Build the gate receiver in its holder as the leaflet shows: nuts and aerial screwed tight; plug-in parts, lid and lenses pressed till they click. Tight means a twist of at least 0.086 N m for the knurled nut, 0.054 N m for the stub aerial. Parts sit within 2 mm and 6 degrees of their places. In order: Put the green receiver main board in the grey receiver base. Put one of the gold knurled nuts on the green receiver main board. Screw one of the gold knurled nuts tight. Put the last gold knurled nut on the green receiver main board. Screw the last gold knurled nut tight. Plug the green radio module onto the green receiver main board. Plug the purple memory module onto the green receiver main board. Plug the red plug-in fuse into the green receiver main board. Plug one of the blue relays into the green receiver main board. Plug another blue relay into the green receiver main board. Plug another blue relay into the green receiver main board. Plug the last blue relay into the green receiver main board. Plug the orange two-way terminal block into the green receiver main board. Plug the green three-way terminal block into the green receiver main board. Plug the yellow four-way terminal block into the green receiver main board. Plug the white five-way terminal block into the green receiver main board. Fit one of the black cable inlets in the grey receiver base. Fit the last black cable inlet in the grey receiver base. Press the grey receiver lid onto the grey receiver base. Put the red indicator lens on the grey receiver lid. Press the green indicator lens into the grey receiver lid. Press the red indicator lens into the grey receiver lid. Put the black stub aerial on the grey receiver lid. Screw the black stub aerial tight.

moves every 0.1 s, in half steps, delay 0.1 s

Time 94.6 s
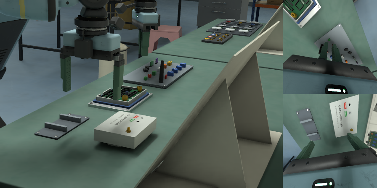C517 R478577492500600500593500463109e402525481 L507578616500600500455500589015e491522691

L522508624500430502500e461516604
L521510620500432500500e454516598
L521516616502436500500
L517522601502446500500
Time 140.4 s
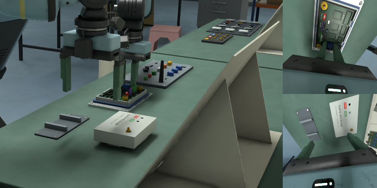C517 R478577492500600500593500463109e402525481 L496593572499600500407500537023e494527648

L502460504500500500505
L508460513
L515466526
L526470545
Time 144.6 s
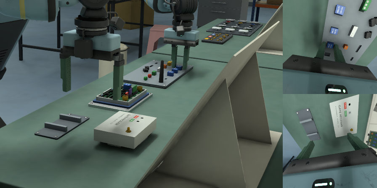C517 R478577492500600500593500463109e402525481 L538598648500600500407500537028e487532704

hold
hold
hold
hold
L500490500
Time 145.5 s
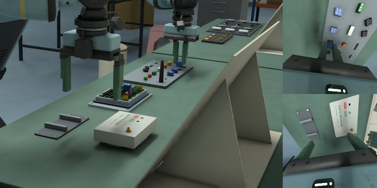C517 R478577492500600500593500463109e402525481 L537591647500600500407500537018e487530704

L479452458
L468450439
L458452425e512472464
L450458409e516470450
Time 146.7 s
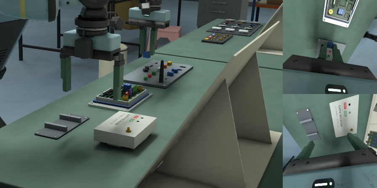C517 R478577492500600500593500463109e402525481 L506575588500600501407499537018e494518663

L446524404
L455528417
L463532432
L474536455
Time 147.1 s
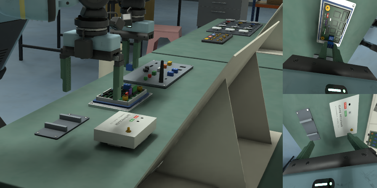C517 R478577492500600500593500463109e402525481 L496582570500600501407500537018e492521646

L485538476
L495532489
L500524498
L500516500
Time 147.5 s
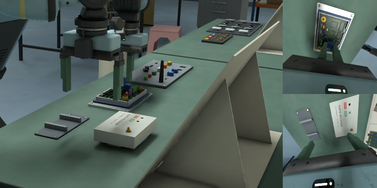C517 R478577492500600500593500463109e402525481 L494588566500600500407500537018e492525642

L500510500
L500506500
hold
L500502500
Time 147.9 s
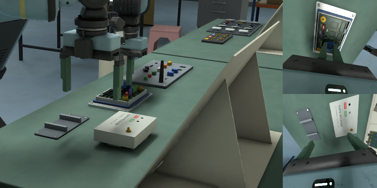C517 R478577492500600500593500463109e402525481 L494590566500600500407500537018e492526642

hold
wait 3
L500504500
L500508500
L500510500
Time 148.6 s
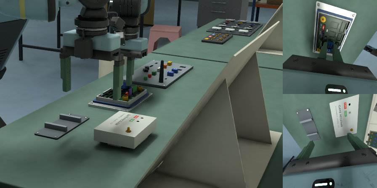C517 R478577492500600500593500463109e402525481 L494591566500600500407500537018e492526642

L500508500498502500500
L498508500
L500508500500500500500
L500508500
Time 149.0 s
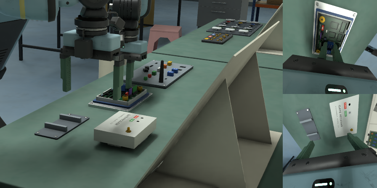C517 R478577492500600500593500463109e402525481 L494593567500600500407500538018e492527642

L500508500
L500508500
L500506500
hold
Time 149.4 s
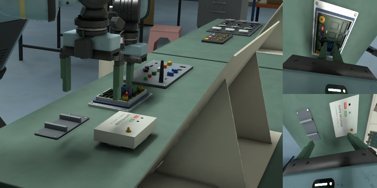C517 R478577492500600500593500463109e402525481 L494594566500600500407500538018e492528642

hold
L500514500e500502498
L500520500e500504496
L500522500
L500524500
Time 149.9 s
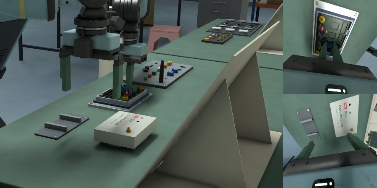C517 R478577493500600500593500463109e402525481 L494594566500600500407500538018e492527642

hold
L500520500
L500510500
L500500500
L500494500
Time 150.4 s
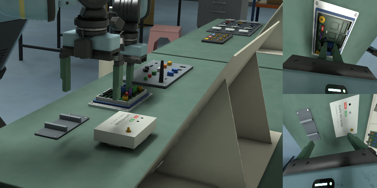C517 R478577492500600500593500463109e402525481 L494594566500600500407500538018e492527642

L500492500
hold
L500496500
hold
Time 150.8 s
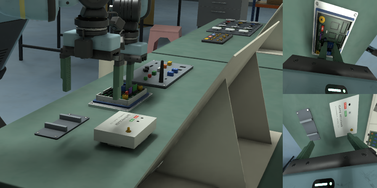C517 R478577492500600500593500463109e402525481 L494593566500600500407500538018e492527642

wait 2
L500504500
L500508500500500500510
L500506500500500500505
hold
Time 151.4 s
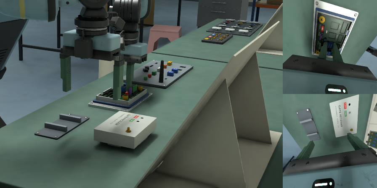C517 R478577492500600500593500463109e402525481 L494594566500600500407500538027e492527642

hold
hold
hold
L500490500
L500478500
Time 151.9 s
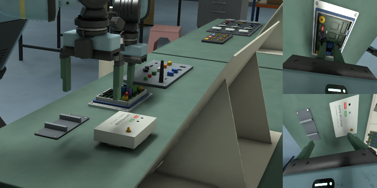C517 R478577492500600500593500463109e402525481 L494594566500600500407500538023e492527642

L500466502
L502460504500500500505
L510458517
L520462534
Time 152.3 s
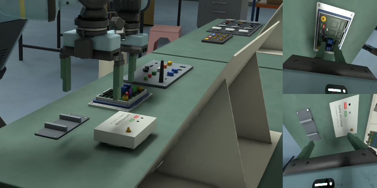C517 R478577492500600500593500463109e402525481 L495585568500600500407500538028e492523644

L531464555
L541466571
L551470588e508484584
L557478602e504486596
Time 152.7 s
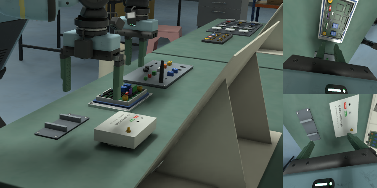C517 R478577492500600500593500463109e402525481 L504578583500600500407500538028e494520659

L562488609e500494597
L562496611
L562506609
L562514607
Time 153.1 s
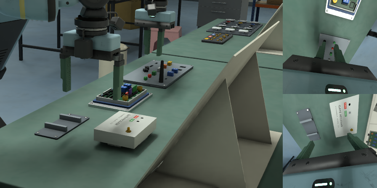C517 R478577492500600500593500463109e402525481 L517577607499600499407500538028e493520680

L560524605502500498500
L557532600
L549538587e486520552
L539538570e489514538
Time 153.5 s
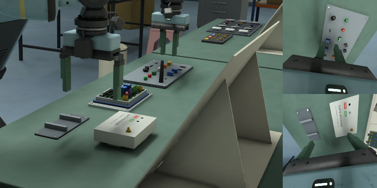C517 R478577492500600500593500463109e402525481 L529583629500600499407500538028e490525695

L526538549
L518538530
L508532515
L502524504
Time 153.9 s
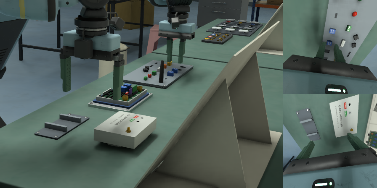C517 R478577492500600500593500463109e402525481 L533591636500600500407500538028e489529699

L500514500
L500510498
L500506498
L500504500
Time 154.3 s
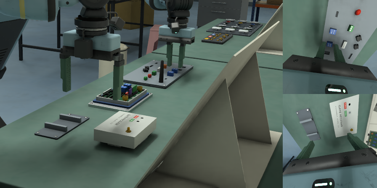C517 R478577492500600500593500463109e402525481 L533594636500600500407500538028e489530699

hold
hold
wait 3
L500504500
L500508500
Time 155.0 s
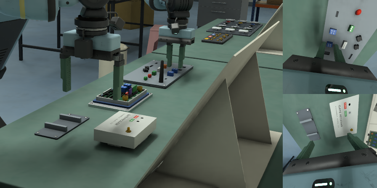C517 R478577492500600500593500463109e402525481 L533594636500600500407500538028e489530699

L500508500
L502506500
L500508500
L500510500
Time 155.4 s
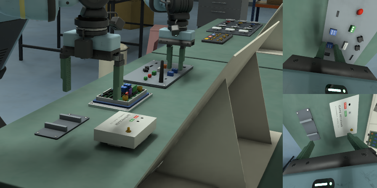C517 R478577492500600500593500463109e402525481 L533596636500600500407500538028e489531698

L500510500
L500508500
hold
L500502500
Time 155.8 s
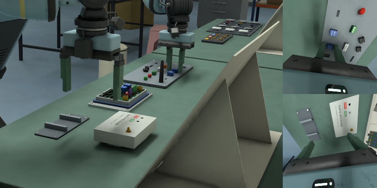C517 R478577492500600500593500463109e402525481 L533598636500600500407500538028e490531698

L500502500500500500472
hold
hold
hold
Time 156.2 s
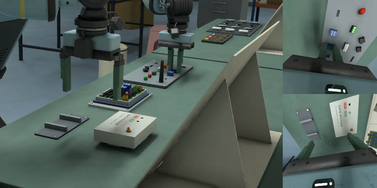C517 R478577492500600500593500463109e402525481 L533598636500600500407500538018e490531698

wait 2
L500488500
L500474498
L497462494
L492456487
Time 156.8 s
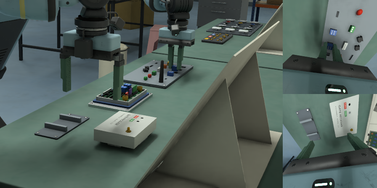C517 R478577492500600500593500463109e402525481 L533593636500600500407500538018e489530699

L484450470
L473446449e506468471
L461442428
L451444411
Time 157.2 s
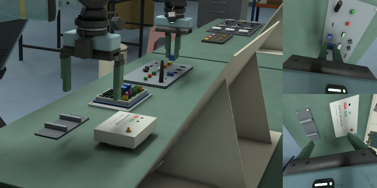C517 R478577492500600500593500463109e402525481 L527581625500600500407500538018e491524693

L443454398500500502500
L440468389
L437480385e509474410
L437492385
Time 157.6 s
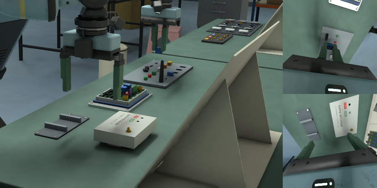C517 R478577492500600500593500463109e402525481 L514574602500600501407500538018e494518675

L437502387
L437514387
L440524389
L443530396
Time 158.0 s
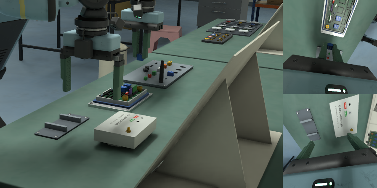C517 R478577492500600500593500463109e402525481 L501576577500600501407500538018e493519652

L451534411e481510416
L459536429498500500500
L471538449
L482536468
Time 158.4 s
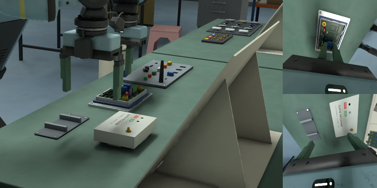C517 R478577492500600500593500463109e402525481 L492584561500600501407500538018e489522636

L492530485
L498524496
L500516500
L500510500
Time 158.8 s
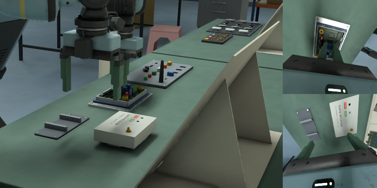C517 R478577492500600500593500463109e402525481 L491589559500600500407500538018e489525634

hold
L500502500
hold
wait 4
L500504500500498500500
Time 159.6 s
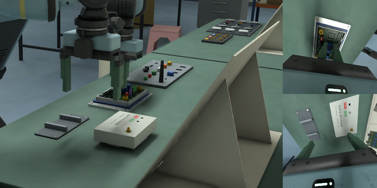C517 R478577492500600500593500463109e402525481 L491590559500600500407500538018e489525634

L500508500
L500510500
L500510500
L500510500
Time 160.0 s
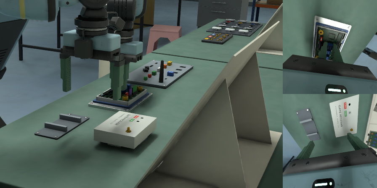C517 R478577492500600500593500463109e402525481 L491592559500600500407500537018e489526634

L500508500
L500506500
L500506500
L500508500
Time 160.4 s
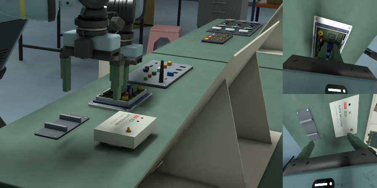C517 R478577492500600500593500463109e402525481 L491594559500600500407500537018e489527634

L500508500
hold
hold
L500514500
L500522500
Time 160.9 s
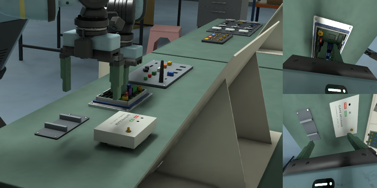C517 R478577492500600500593500463109e402525481 L491594559500600500407500537018e489528634

L500524500
L500524500
hold
L500522500
L500512500
L500500500
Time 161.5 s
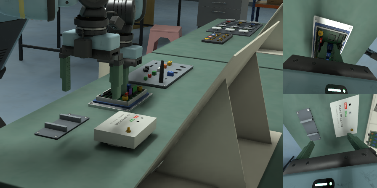C517 R478577493500600500593500463109e402525481 L491594559501600500407500537018e489528634

L500496500
L500494500
L500494500
hold
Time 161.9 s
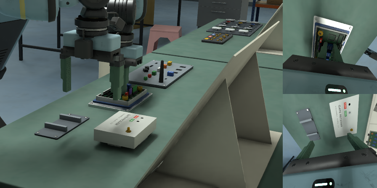C517 R478577492500600500593500463109e402525481 L491594559500600500407500537018e489528634

hold
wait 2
L500502500
L500506500500500500510
L500506500500500500505
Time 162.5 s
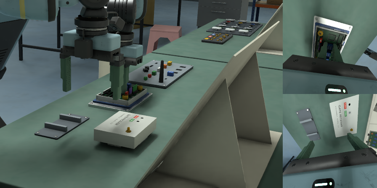C517 R478577492500600500593500463109e402525481 L491594559500600500407500537018e489528634

hold
hold
hold
hold
L500488502
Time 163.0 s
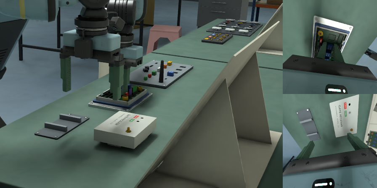C517 R478577492500600500593500463109e402525481 L491594559500600500407500537023e489528634

L500476502
L500466500
L502460504500500500505
L510458517
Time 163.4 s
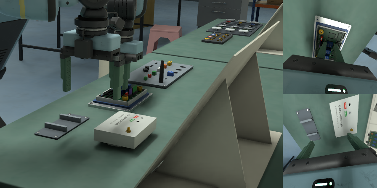C517 R478577492500600500593500463109e402525481 L491589559500600500407500537023e489525635

L518460534
L531462555
L541464569
L551468586e514476583
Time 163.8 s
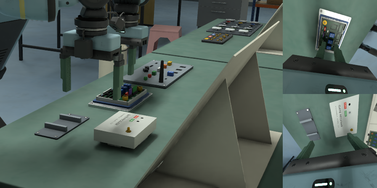C517 R478577492500600500593500463109e402525481 L496580568500600500407500537028e492520646

L559472599
L562480607
L562492611502500500500
L562502611
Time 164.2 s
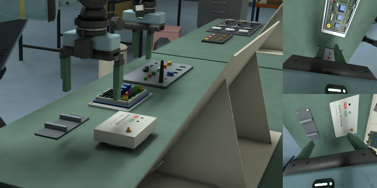C517 R478577492500600500593500463109e402525481 L509575590500600499407500537028e494518668

L562510609
L560522605e492516580
L557534600e489518572
L549542583e491522556
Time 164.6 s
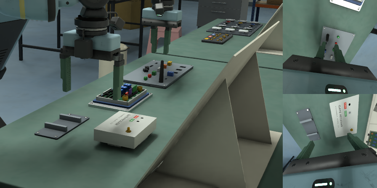C517 R478577492500600500593500463109e402525481 L522578614500600500407500537028e492522686

L536548564e493526541
L523550541e495524527
L513546523e500520512
L505534509e500512504
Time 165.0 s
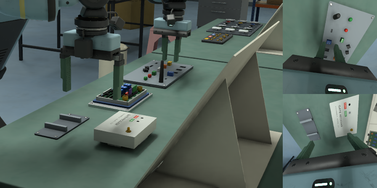C517 R478577492500600500593500463109e402525481 L529589626499600500407499537028e491527692

L500526502
L500516500
L500510500
hold
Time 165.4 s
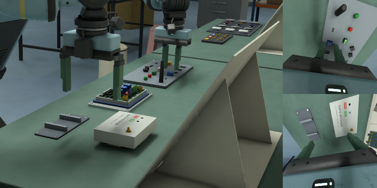C517 R478577492500600500593500463109e402525481 L529594627499600500407499537028e492529692

L500502500
L500502500
hold
hold
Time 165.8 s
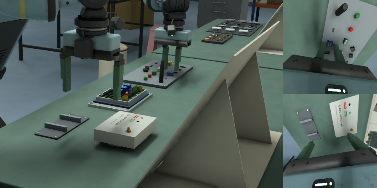C517 R478577492500600500593500463109e402525481 L529594627500600500407500537028e492529692

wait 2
L500504500500502498500
L500508500
L500508500
L500508500
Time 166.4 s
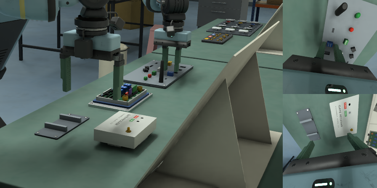C517 R478577492500600500593500463109e402525481 L529595627500600500407500538028e492530693

L500510500
L500510500
L502508500
L500506500
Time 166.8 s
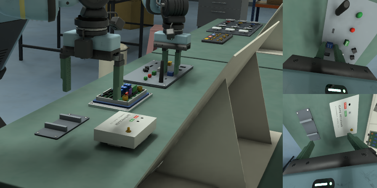C517 R478577492500600500593500463109e402525481 L529597627500600500407500538028e492530692

L500504500
L500504500
L500502500500500500472
hold
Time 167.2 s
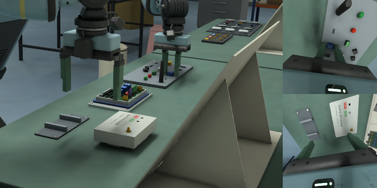C517 R478577492500600500593500463109e402525481 L529598627500600500407500538028e492531692

hold
hold
hold
hold
L500488500
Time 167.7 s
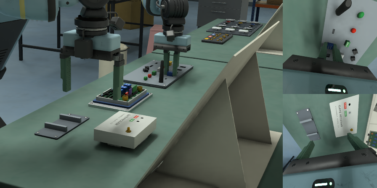C517 R478577492500600500593500463109e402525481 L529598627500600500407500538018e492531692

L500476500
L500458498
L497444492
L487432477
